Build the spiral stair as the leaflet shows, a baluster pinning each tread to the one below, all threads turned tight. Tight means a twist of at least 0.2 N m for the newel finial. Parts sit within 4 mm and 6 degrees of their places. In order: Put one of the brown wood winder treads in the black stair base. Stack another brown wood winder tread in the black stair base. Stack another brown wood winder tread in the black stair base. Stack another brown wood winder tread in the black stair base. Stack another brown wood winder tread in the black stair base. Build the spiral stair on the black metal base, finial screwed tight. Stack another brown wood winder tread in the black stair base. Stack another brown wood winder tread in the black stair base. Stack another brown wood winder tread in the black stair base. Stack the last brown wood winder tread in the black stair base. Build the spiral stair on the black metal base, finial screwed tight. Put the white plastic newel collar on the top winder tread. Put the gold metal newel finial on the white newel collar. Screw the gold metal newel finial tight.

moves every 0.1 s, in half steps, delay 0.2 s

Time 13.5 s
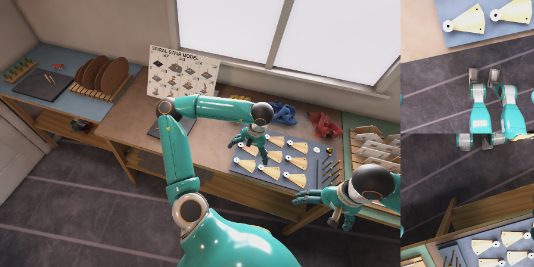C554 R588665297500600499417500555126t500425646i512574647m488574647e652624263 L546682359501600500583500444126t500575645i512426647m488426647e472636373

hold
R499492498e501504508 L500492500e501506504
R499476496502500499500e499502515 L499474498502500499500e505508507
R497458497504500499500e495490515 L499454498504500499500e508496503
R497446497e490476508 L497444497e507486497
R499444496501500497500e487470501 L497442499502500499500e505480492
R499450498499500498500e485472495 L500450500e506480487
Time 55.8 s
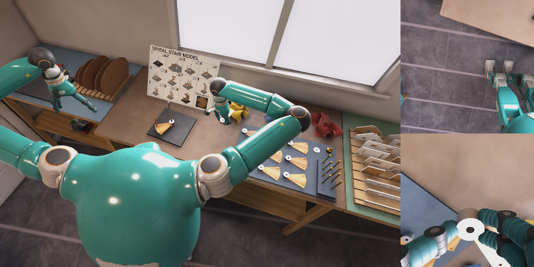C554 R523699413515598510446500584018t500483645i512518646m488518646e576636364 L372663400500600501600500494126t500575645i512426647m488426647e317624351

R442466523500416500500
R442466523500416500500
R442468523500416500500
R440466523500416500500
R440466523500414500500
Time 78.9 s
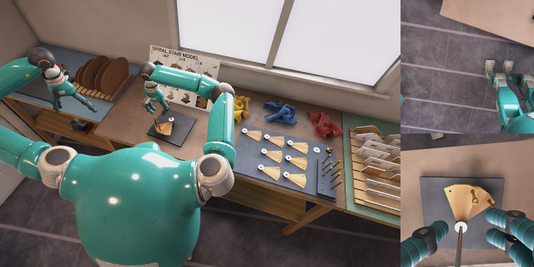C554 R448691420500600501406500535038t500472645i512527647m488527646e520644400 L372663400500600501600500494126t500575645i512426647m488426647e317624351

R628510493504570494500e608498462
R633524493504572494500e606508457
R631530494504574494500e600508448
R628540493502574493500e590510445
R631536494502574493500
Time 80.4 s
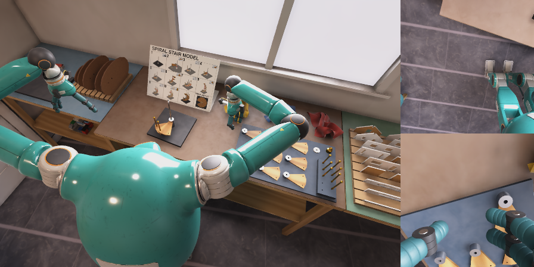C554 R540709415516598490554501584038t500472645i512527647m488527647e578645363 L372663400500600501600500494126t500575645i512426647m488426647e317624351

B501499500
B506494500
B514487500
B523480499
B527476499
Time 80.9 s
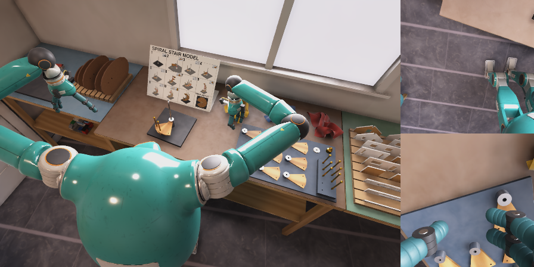C554 R541709416516598489555500584038t500472645i512527647m488527647e579645363 L372663400500600501600500494126t500575645i512426647m488426647e318624352

B524478500
B516485500
hold
hold
hold
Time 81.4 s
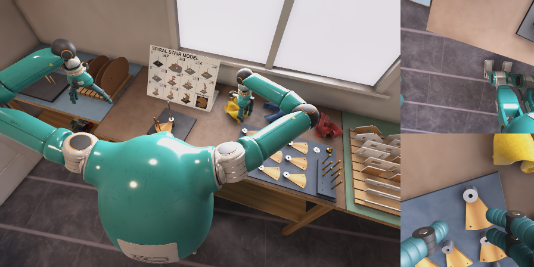C554 R554710428515598489555501584038t500472645i512527647m488527647e590645374 L385663413500600500600500494126t500575645i512426647m488426647e330624364

hold
hold
hold
hold
R506530498t500501500i500498500m500499500
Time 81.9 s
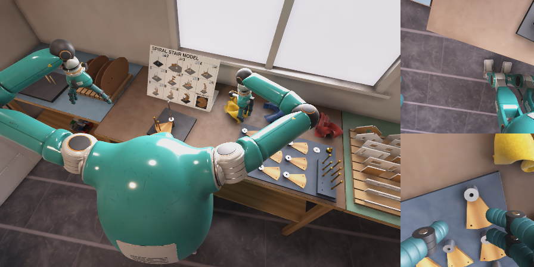C554 R553709427516598489555501584038t500472645i512527647m488527647e590645374 L384663412500600501600500494126t500575645i512426647m488426647e329624363

R514566497t500502500m500498500
R520598496t500508498i500494498m500494498
R522608496502498499500t500502500i500498500m500498500
R516596496t500507499i500493499m500494499
R506570498t500498501i500502501m500501501
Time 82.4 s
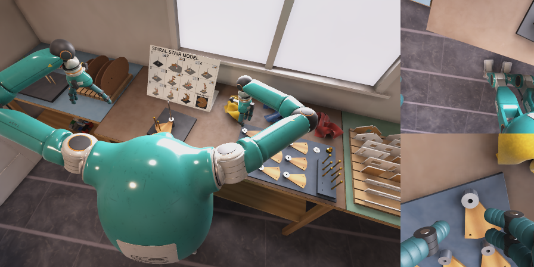C554 R556722426516598489555501584033t500475645i512524646m488525646e590651374 L384663412500600501600500494126t500575645i512426647m488426647e330624363

R500536500
Rt500496501
R500500500
hold
Rt500504500i500495500m500496500
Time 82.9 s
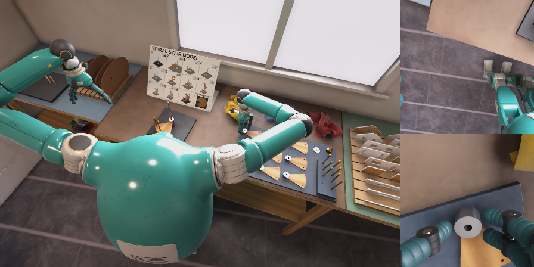C554 R557737426516598490554500584032t500475645i512524647m488524646e590658374 L384663412500600501600500494126t500575645i512426647m488426647e330624363

R500502500t500505500m500495500
R499504498t500505500i500495500
R499504498t500505500i500495500m500495500
R500502500t500505500i500495500m500495500
Rt500503499i500497499m500498499
Rt500509496i500493497m500494497
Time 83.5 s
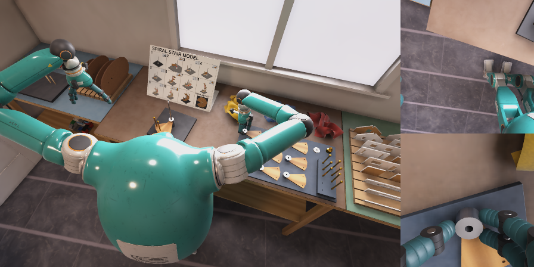C554 R557738425516598490554500584021t500480646i512519647m488519647e590658373 L384663412500600501600500494126t500575645i512426647m488426647e330624363

Rt500515493i500488495m500489496
Rt500516493i500487495m500488496
Rt500516494m500487496
R500492500i500487495
R500482500
R500470500
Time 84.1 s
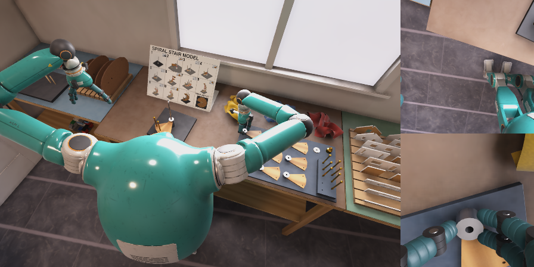C554 R557738425516598490554500584018t500482645i512518646m488517646e590658373 L384663412500600501600500494126t500575645i512426647m488426647e330624363

R497456499500502500500
R490428502500506500500e503462501
R480404504500512500500
R457394506498520501500
R435398508498530501500
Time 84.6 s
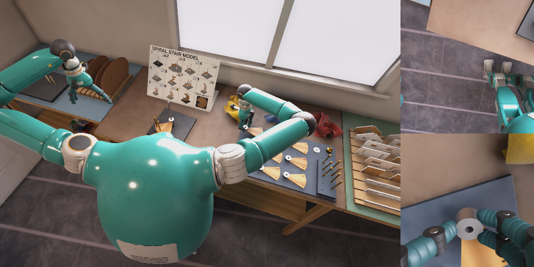C554 R557727426516598490556500583018t500482645i512517646m488517646e591653373 L384663412500600501600500494126t500575645i512426647m488426647e330624363

R408414512500534500500
R392432514500534500500
R382440516498536501500e436478572
R380438517498536501500e428460569
R377438516500536500500e421444563
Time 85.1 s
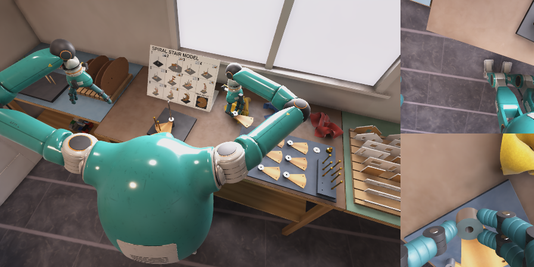C554 R537703428513598486575499566018t500482645i512517646m488517646e583646384 L384663412500600501600500494126t500575645i512426647m488426647e330624363

R377440516500536500500e417448558
R380440517500536500500e415460552
R382442516500536500500e410452544
R379448515501536502500e404452535
R374456517501536502500e396466532
